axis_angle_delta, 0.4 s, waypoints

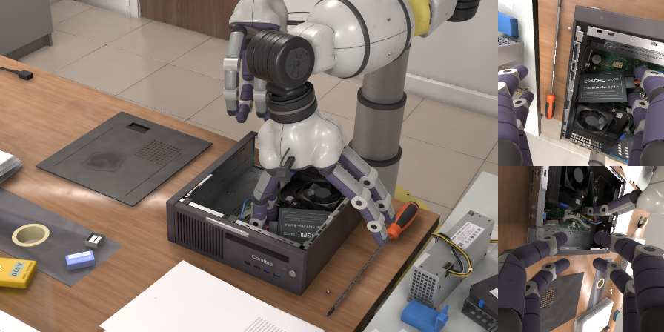R 842 125 184, 55 32 -77, 73 27 63, 50, tips 30 -38 235, 29 38 235, -29 38 235, -29 -37 234. L 943 367 76, -15 23 -96, 26 -93 -26, 202, tips 30 115 235, 29 -115 234, -29 -116 235, -29 116 235. Camera 1924 924 930, -67 -50 -55, -61 79 2

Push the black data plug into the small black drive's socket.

right position: -0.8 2.3 -0.2; rotation: -0.47 -0.49 0.74 17.4; gripper: 5.0; thumb: 0.0 0.0 0.0; index: 0.0 0.0 0.0; middle: 0.0 0.0 0.0; ring: 0.0 0.0 0.0
left position: 0.0 0.0 0.0; rotation: 0.73 0.52 -0.45 0.1; gripper: 20.1; thumb: -0.1 0.0 -0.1; index: 0.0 0.0 0.0; middle: 0.0 0.0 0.0; ring: 0.0 -0.1 0.0
